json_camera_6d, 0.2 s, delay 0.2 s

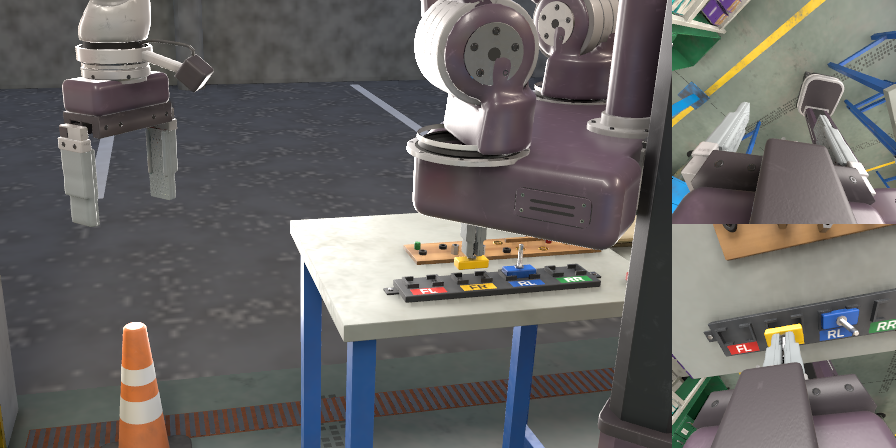R 236 41 1385, -1 94 33, 97 -6 21, 7. L -211 -25 803, -1 94 33, 53 -27 80, 94. Base. Camera 562, 1 -94 -33
{"right": {"position": [0.236, 0.041, 1.385], "rotation": [-0.223, -0.328, 0.918, 0.975, -0.065, 0.213], "gripper": 0.007}, "left": {"position": [-0.211, -0.025, 0.803], "rotation": [-0.846, -0.184, 0.501, 0.534, -0.271, 0.801], "gripper": 0.094}, "base": [0.000, 0.000, 0.000]}

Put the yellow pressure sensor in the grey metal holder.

{"right": {"position": [0.239, 0.054, 1.392], "rotation": [-0.222, -0.281, 0.934, 0.975, -0.086, 0.206], "gripper": 0.000}, "left": {"position": [-0.211, -0.026, 0.804], "rotation": [-0.846, -0.185, 0.501, 0.533, -0.270, 0.801], "gripper": 0.094}, "base": [0.000, 0.000, 0.000]}
